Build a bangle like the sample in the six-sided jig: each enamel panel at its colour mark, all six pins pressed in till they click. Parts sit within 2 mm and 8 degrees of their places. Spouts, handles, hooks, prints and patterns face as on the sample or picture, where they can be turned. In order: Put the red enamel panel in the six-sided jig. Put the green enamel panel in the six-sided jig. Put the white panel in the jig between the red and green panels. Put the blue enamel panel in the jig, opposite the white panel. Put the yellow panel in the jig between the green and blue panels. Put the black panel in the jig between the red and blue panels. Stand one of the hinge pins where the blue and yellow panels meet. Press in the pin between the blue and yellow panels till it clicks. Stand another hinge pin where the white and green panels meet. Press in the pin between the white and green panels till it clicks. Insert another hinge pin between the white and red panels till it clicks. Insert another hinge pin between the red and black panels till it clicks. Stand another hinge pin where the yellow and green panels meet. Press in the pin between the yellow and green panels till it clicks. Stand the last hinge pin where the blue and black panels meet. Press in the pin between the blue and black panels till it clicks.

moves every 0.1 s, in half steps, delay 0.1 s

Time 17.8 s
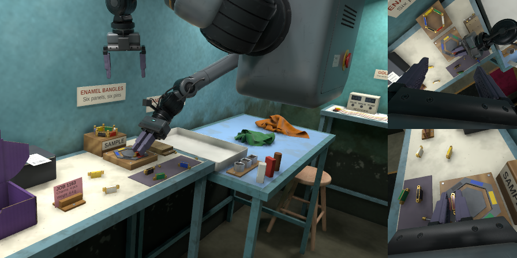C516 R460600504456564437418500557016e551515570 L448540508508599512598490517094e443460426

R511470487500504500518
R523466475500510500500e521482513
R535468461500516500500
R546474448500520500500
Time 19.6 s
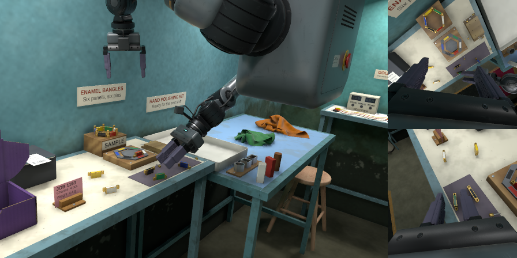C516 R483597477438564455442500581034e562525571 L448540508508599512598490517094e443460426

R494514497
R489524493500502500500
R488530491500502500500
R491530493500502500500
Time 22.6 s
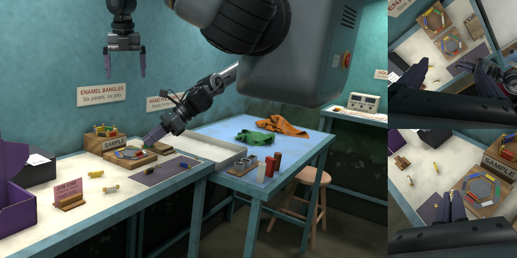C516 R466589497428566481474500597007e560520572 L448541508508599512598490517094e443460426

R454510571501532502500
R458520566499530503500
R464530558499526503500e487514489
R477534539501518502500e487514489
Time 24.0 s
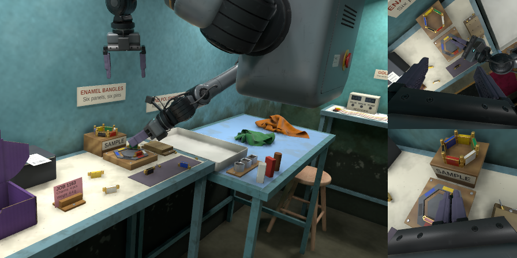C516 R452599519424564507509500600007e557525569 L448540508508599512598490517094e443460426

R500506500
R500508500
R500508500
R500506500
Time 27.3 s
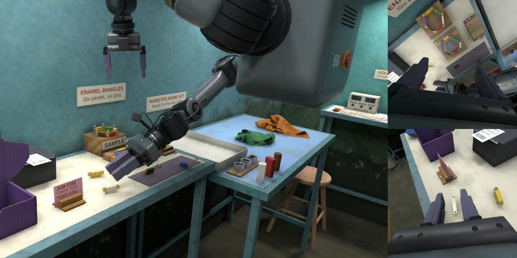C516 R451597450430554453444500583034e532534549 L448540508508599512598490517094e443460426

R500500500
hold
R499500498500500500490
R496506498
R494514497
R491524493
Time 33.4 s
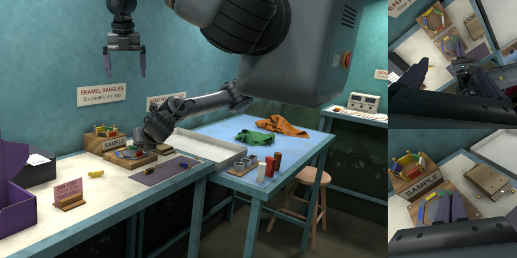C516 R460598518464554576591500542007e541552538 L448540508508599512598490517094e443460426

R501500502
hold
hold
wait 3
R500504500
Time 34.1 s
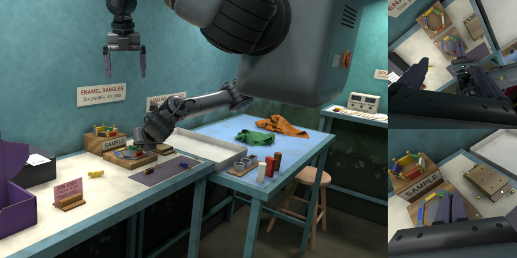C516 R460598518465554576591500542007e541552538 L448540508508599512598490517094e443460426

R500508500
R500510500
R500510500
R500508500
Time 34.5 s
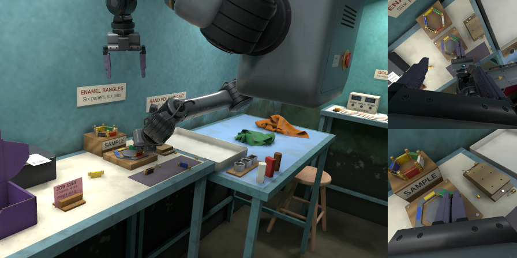C516 R460600518465554576591500542007e541552538 L448540508508599512598490517094e443460426

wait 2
R499500498500500500510
R500500500500500500509
R500500500
hold
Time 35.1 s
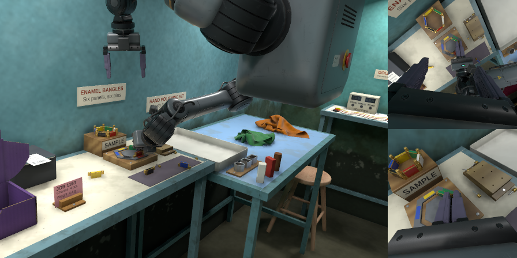C516 R460601518465554576591500542007e540552538 L448540508508599512598490517094e443460426

hold
hold
hold
R500496500
R500490500
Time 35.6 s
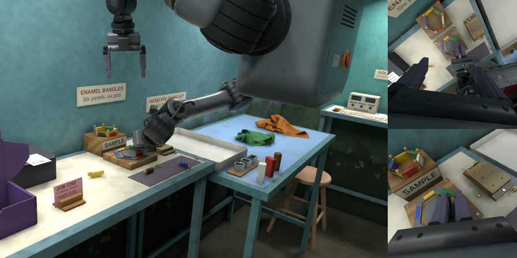C516 R460601518465554576591500542016e540552538 L448540508508599512598490517094e443460426

R503482498499498498500
R508474498499496498518
R519470493499490498500
R531468489498486497500
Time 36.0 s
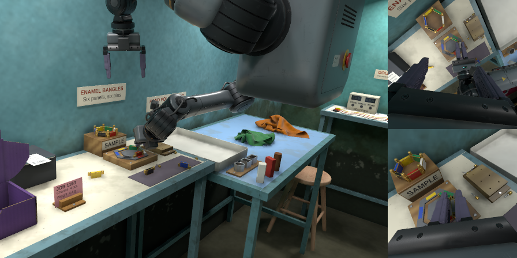C516 R461596517463555575590500544016e542553539 L448540508508599512598490517094e443460426

R545472485495478496500
R553480480494472494500
R563486477494468494500
R566490475494466494500
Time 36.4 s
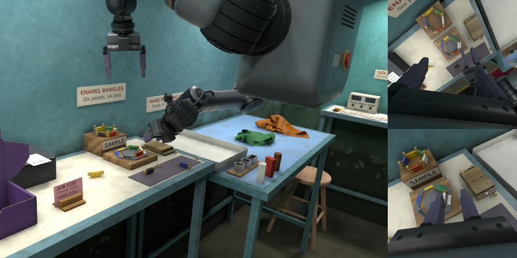C516 R472591513452559565580499560034e552554545 L448540508508599512598490517094e443460426

R567496477495466496500
R563504477496468498500
R560508476496468498500
R560514476496468498500
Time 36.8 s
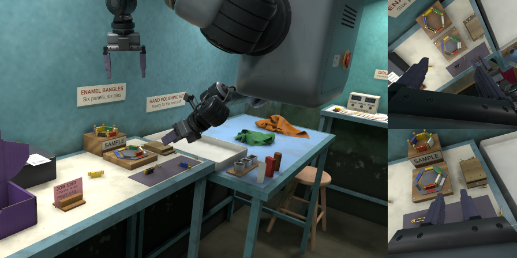C516 R487590508439563548562499579034e563550555 L448541508508599512598490517094e443460426

R557520478499470498500
R547524482499474498500
R534524487499482498500
R523522491499488498500
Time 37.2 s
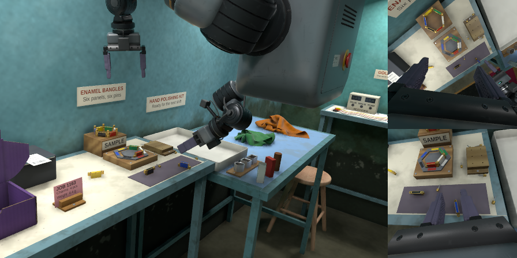C516 R498594503431564533543500590034e558537563 L448540508508599512598490517094e443460426

R511518496
R503510501
R499506503
R498502501500500500500
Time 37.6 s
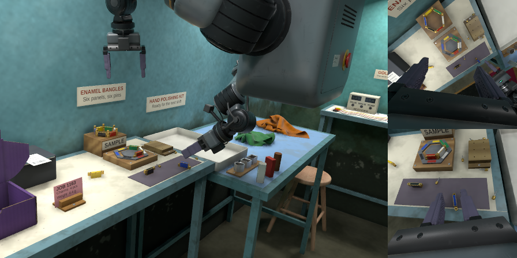C516 R501597503430564530540500592034e552533562 L448540508508599512598490517094e443460426

hold
hold
R498508501500500500490
R495514503
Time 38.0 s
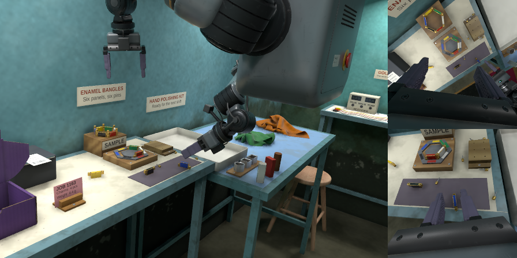C516 R501598503430564530540500592034e551533562 L448540508508599512598490517094e443460426

R489522504
R487530505
R489530504
R492524502
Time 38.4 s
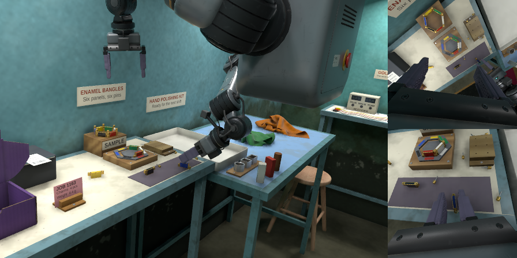C516 R498603504429564530540500592024e543530560 L448540508508599512598490517094e443460426

R497516502
R499510503
hold
hold
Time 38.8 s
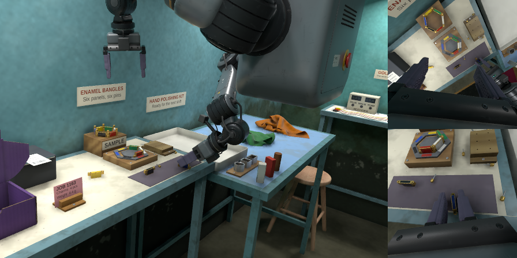C516 R497606504429564530540500592024e537528557 L448540508508599512598490517094e443460426

R502500499500500500476
hold
hold
hold
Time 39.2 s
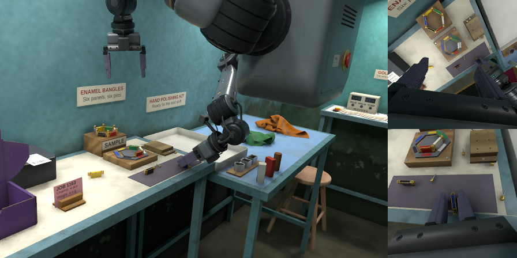C516 R498606504429564530540500592024e537528557 L448540508508599512598490517094e443460426

hold
hold
hold
R498494501
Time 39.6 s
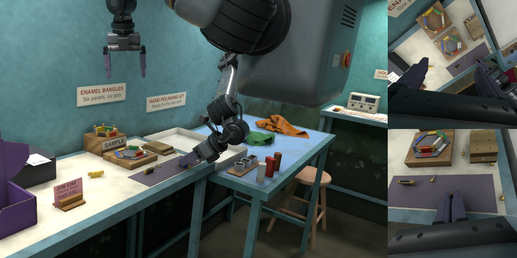C516 R498606504429564530540500592007e537528557 L448540508508599512598490517094e443460426

R498486501
R500476500
R496466498500502500500
R485460497499506498500
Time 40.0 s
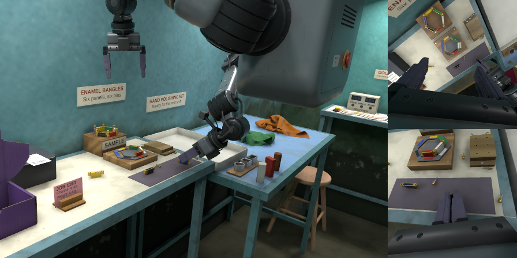C516 R497602504430564531540500592007e541529559 L448540508508599512598490517094e443460426

R472458500497512499500
R449458504497520499500e578562494
R429460505500526500500
R416466507500532500500
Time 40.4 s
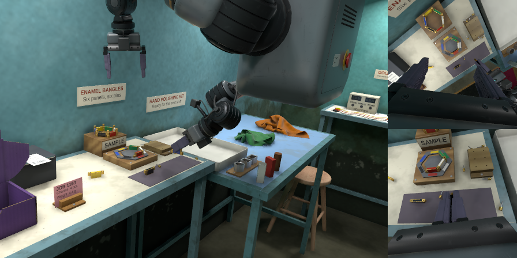C516 R489593505435566538551500586007e560541561 L448540508508599512598490517094e443460426

R409472507498534501500
R407482508500536500500
R405490507500538500500
R405502504501538502500
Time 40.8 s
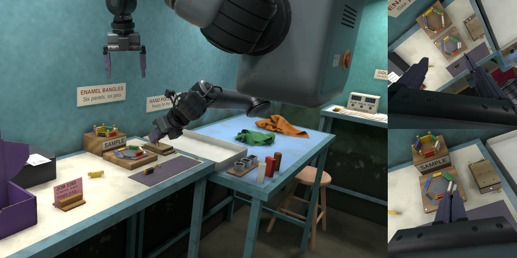C516 R470589508449567554572499569007e559557545 L448540508508599512598490517094e443460426

R407510503502534503500
R419516504503530505500
R434524502502524503500
R453530500504516502500
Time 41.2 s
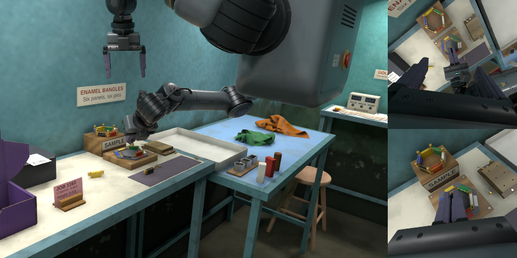C516 R451592509463565566587500549007e540556532 L448540508508599512598490517094e443460426

R469532499501510502500
R486526499501506502500
R495518499
hold
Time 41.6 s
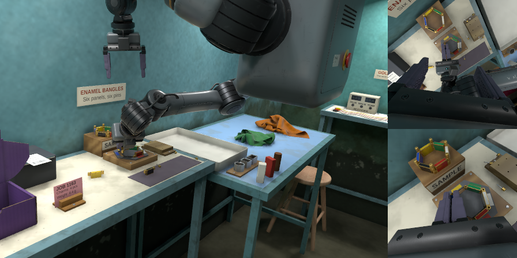C516 R446598509468564570591500542007e532553527 L448540508508599512598490517094e443460426

R500502500
hold
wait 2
R500502500
R500504500
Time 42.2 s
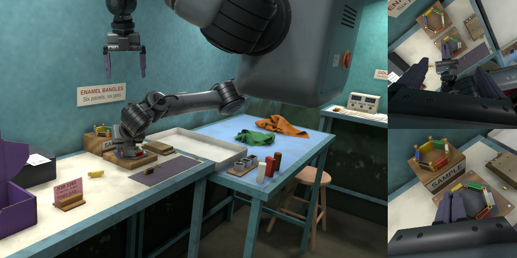C516 R446599509467564570591500542007e532553526 L448540508508599512598490517094e443460426

R500506500
R500508500
R500508500
R500508500
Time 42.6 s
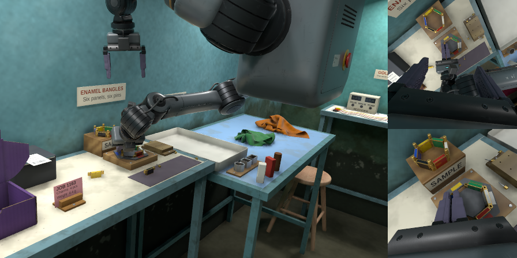C516 R446600509467564570591500542007e532553526 L448540508508599512598490517094e443460426

hold
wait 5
R501500502
hold
hold
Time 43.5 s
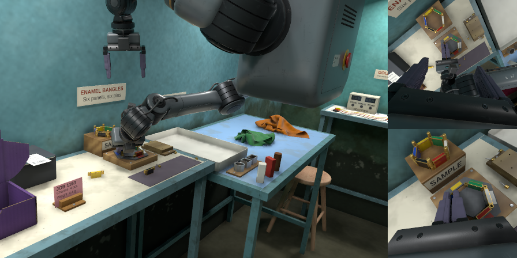C516 R446601510467564570591500542007e532552526 L448540508508599512598490517094e443460426

hold
R500500500500500500510
R500500500500500500509
hold
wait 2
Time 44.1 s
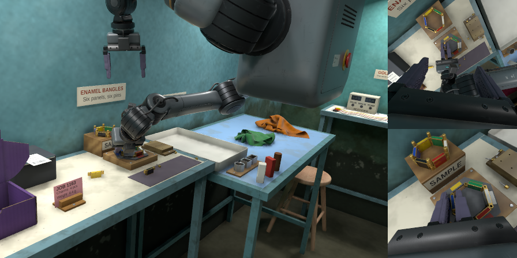C516 R446601510467564569591500543017e532553527 L448540508508599512598490517094e443460426

hold
R500498500 L500496500
R500492500499498498500 L500492500e506488499
R499486494496494498518 L499484498e506482494
R497480488495486496500 L499478494503500501500
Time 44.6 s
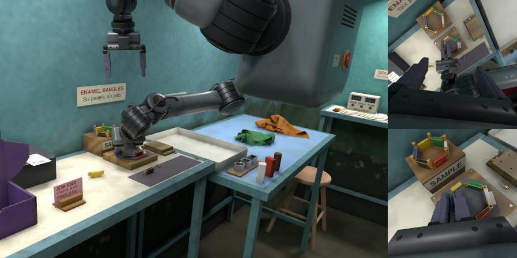C516 R446600510467564569590500543016e532553527 L448540508508599512598490517094e444459426

R494476478493474492500 L492474482507502500500
R492476467491460489500 L485476462512504500500
R489480458488448488500 L478484443517506502500
R488484452488440488500 L471494427522508501500
